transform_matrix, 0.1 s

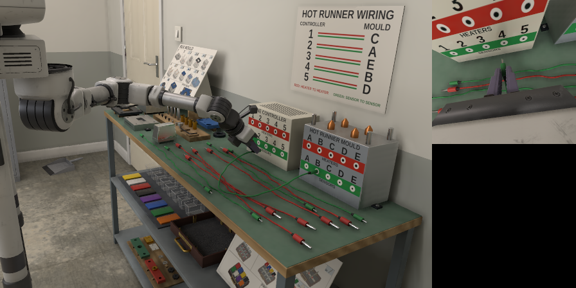R 891 7 71, 70 5 -71, 6 -100 -1, 11. Base. Camera 147 -995 505, 48 82 -32, 87 -50 3
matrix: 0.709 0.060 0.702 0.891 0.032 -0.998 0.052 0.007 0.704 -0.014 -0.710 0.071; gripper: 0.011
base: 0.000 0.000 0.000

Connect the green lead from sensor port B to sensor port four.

matrix: 0.706 0.032 0.708 0.918 0.009 -0.999 0.035 -0.001 0.708 -0.018 -0.706 0.068; gripper: 0.000
